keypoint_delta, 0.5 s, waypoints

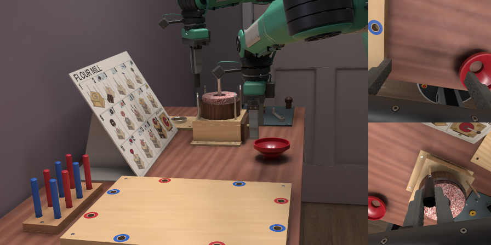R 25 220 1420, 0 100 0, -32 0 95, 16. L 162 328 1124, 0 100 0, 25 0 97, 110. Base. Camera 1253, -1 26 96, 100 6 0

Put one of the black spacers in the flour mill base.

R500550501494499515504500485 L500500500 B500500500
